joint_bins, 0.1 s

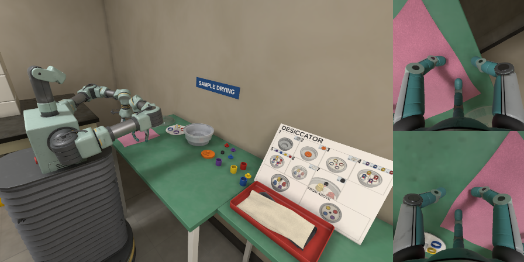R joints 98 6 -93 93 -123 118 136, 458 21 20, 2 -14 -99, -2 99 -14, 55, tips 0 -36 147, 31 18 146, -31 18 146. L joints 100 48 -95 114 -127 119 116, 451 262 20, 1 14 -99, -2 99 14, 56, tips 0 36 146, 31 -18 147, -31 -18 147. Torso joints 246. Base. Camera -6 -1020 616, 59 68 -44, 76 -65 3

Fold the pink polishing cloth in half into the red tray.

128 128 128 128 128 128 128 100 128 128 128 128 128 128 128 128 128 128 128 128 128 128 128 128 101 128 128 128 128 128 128 128 128 128 128 128 128 128
